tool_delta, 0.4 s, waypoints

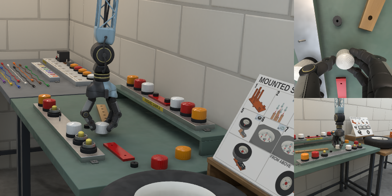R -152 554 1784, 0 100 -1, 92 0 39, 48, tips 0 -31 174, 30 26 176, 0 41 179, -30 24 176. Camera 1448, 1 24 97, 100 -5 0

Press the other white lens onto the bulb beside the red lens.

R528486436501500499485t500529488i500487496m500467491r500490497
